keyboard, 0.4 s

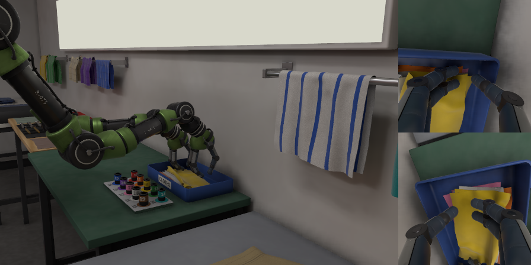R 22 409 1242, 9 99 5, -89 11 -44, 20, tips 0 -19 146, 12 18 147, -12 18 147. L -60 452 1453, 20 96 20, 81 -28 52, 19, tips 0 19 146, 12 -18 147, -12 -15 145. Base. Camera 487, 0 21 98, 100 0 0

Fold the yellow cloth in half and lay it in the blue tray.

L> a3 r12 s7 k4 j4
